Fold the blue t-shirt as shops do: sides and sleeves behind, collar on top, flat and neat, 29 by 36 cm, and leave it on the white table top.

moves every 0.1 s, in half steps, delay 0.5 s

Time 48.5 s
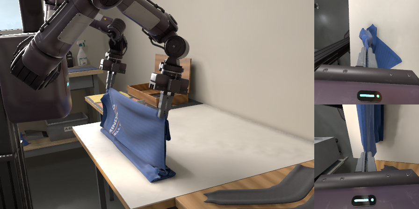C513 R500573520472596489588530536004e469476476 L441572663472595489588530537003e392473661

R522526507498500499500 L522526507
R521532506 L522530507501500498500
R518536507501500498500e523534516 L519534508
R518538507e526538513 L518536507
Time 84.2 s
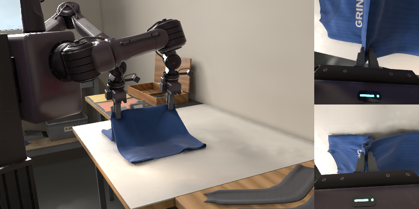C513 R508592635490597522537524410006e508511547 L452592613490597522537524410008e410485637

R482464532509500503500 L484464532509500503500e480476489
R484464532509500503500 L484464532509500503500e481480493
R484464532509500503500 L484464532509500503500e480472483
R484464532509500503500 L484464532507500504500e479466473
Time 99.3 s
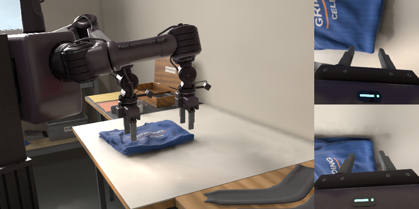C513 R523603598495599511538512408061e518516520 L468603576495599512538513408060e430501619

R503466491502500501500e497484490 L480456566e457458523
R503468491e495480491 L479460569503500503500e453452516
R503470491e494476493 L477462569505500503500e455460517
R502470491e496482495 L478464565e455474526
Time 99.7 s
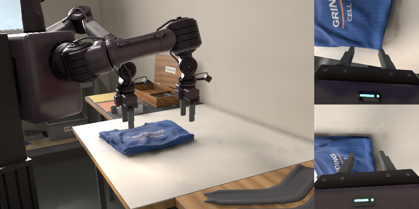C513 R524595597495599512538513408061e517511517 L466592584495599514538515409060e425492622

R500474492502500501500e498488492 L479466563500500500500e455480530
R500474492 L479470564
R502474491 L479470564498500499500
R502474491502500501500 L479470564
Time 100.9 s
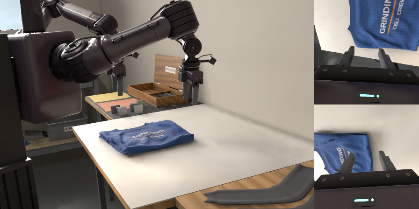C513 R527577591494598516538518409061e515499508 L454570625494599515537517409060e393474640

R500482494502500499500e495488497 L479480569500500500500
R500484494502500501500e493484496 L478482567498500499500e480498502
R500486492502500501500e493484498 L480482566
R500488492e497492497 L480484566
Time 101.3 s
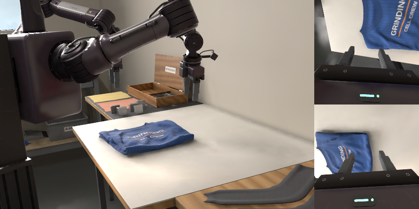C513 R528572589492598519537520409061e514498505 L449564643495599513537515408060e383473643

R500488494 L481488564499498498500
R501490496502500501500 L483490561
R499492496 L480490560498500501500
R498494494 L482492558
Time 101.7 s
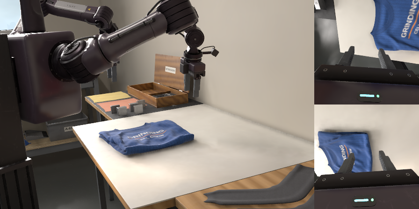C513 R528569588492598520537521410061e513496503 L445560658495599512537513408060e376472645

R498494494 L483494555499500498500
R498494494502500499500 L484494553
R498496494 L484496551
R501496496502500501500 L484498546500500500500
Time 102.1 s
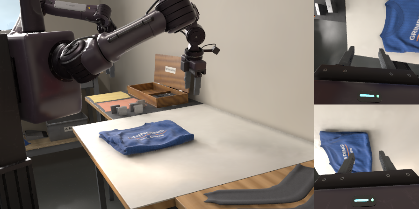C513 R529567587491597521537523410061e512495501 L442557672496599511538512408060e373473646

L487498541
L492498523
R497500497 L495498506500500500500
hold
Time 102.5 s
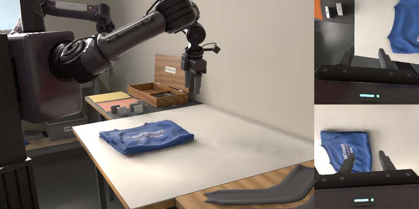C513 R529566586491597522537524410061e512495500 L439556683496599510538510408060e372474647

hold
hold
hold
hold
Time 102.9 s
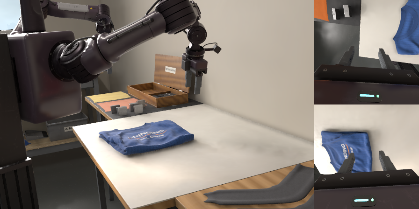C513 R529566586491597523537525411061e512495499 L437556692496599509538510408060e374475648

hold
R498498499
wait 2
L499500496
L500500494 B501502500
L501500489 B502504500
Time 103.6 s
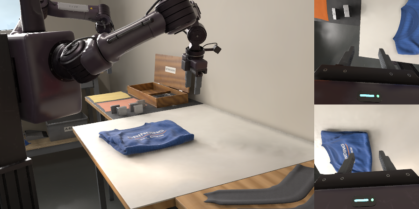C513 R529566586491597523537525411061e512495498 L437556692496599509538510408060e374475648

L502500487 B502507500
L504500484 B503508500
L504498480 B504510500
L506498477 B505512500
L507498475 B505513500
L509500472 B505513500
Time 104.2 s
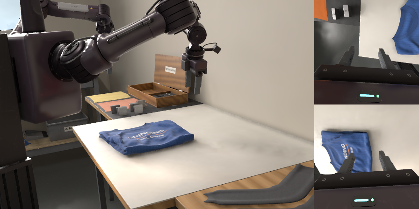C513 R529566586491597523537525411061e512495499 L437556691496599509538510408060e373475649

L510500470 B505514500
L510498470 B506514500
L509498472 B506514500
L509500472 B506514500
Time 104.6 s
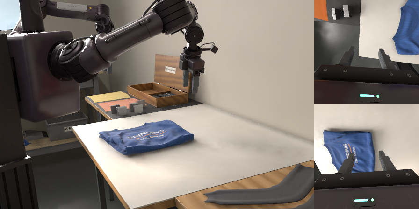C513 R527566590491597523537525411061e510495504 L437556692496599510538510408060e371475652

L509500472 B505513500
L507498475 B504512500
L506498477 B504510500
L504498480 B504509500
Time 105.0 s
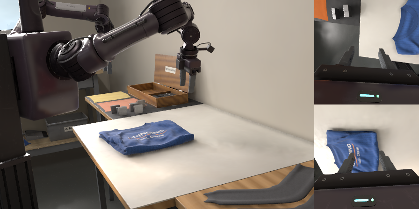C513 R525566597491597523537525411061e507495510 L437556692496599510538510408060e369474658

L506498486 B503507500
L503500491 B502505500
L500500492 B501503500
L498498494
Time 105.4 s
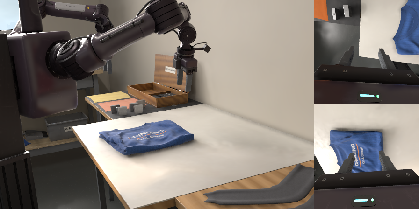C513 R522566603491597523537525411061e505495515 L437556692496599509538510408060e368474663

hold
hold
hold
hold
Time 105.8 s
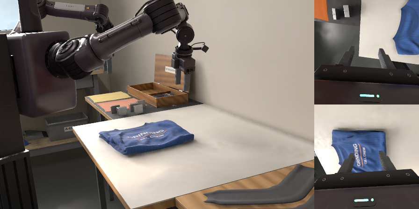C513 R521566606491597523537525410061e504495519 L437556692496599509538510408060e367474666

hold
hold
hold
R493504506499496498475 L498504492500492500476
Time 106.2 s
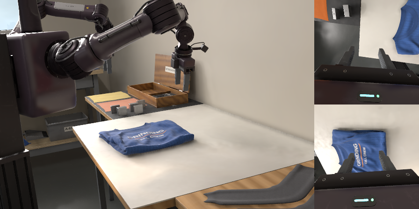C513 R521566606491597523537525411061e503495519 L437556692496599509538510408060e367474666

R488508516499490498500 L499512488499486498500
R485510521499488498500 L498516486499482498500
R486510523499488498500 L497516484499480498500
R486512523499486496500 L497516482499480498500
R484514524497486497500 L499516482499478498500
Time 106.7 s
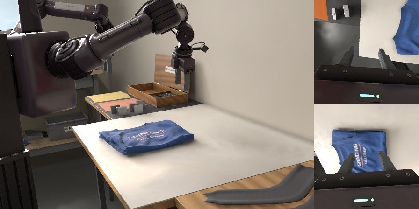C513 R521566606491597523537525411061e503495519 L437556692496599509538510408060e367474666

R483514526497486497500 L498518480500476500500
R483514528499484498500 L498520480500476500500
R483516528499484498500 L500520479499476498500
R481516528499484496500 L500522477499474498500
